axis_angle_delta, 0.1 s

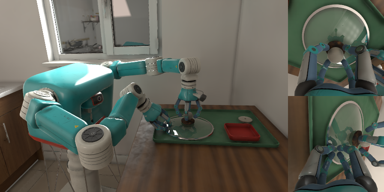R 492 -35 26, 59 32 -74, 77 -49 41, 13, tips 0 -13 123, 13 0 123, 0 13 123, -12 0 123. L 574 13 61, 0 1 -100, -3 -100 -1, 48, tips 0 31 123, 31 0 123, 0 -31 123, -30 0 123. Base. Camera 640 -792 433, -29 90 -33, 95 30 -4

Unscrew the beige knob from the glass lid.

right position: 0.0 0.0 -0.4; rotation: -0.27 0.96 -0.03 0.3; gripper: 1.3; thumb: 0.0 0.0 0.1; index: 0.0 0.0 0.0; middle: 0.0 0.0 0.0; ring: -1.0 0.0 0.4
left position: 0.1 0.0 0.0; rotation: -0.01 0.01 -1.00 30.0; gripper: 4.8; index: 0.0 0.0 0.0; middle: 0.0 0.1 0.0; ring: 0.0 0.0 0.0
base: 0.0 0.0 0.0
